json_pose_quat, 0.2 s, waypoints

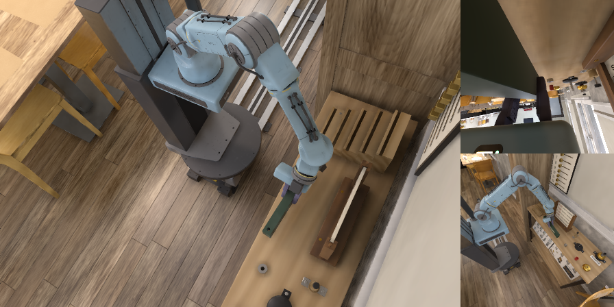R 557 -295 926, -6 -55 -84, 100 -10 0, 25. Base. Camera 681 -572 2021, -30 27 -91, 87 47 -15
{"arm": {"position": [0.557, -0.295, 0.926], "rotation": [0.193, 0.710, 0.643, -0.213], "gripper": 0.025}, "base": [0.000, 0.000, 0.000]}

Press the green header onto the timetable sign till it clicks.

{"arm": {"position": [0.578, -0.292, 0.966], "rotation": [0.195, 0.704, 0.650, -0.211], "gripper": 0.000}}
